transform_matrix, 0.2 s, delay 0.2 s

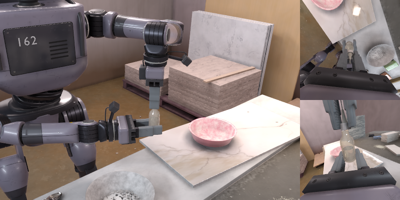R 488 217 904, 43 91 0, 90 -43 1, 34. L 487 207 989, -2 0 -100, 77 -64 -1, 20. Camera 1188 -315 1404, -74 53 -42, 58 81 1
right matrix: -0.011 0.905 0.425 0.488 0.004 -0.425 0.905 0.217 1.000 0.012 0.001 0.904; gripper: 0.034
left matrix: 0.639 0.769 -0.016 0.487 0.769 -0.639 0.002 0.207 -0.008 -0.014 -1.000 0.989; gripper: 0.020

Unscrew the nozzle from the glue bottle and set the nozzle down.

right matrix: -0.011 0.904 0.427 0.488 0.004 -0.427 0.904 0.217 1.000 0.011 0.001 0.904; gripper: 0.027
left matrix: 0.645 0.764 -0.016 0.485 0.764 -0.645 0.002 0.211 -0.009 -0.014 -1.000 0.994; gripper: 0.000
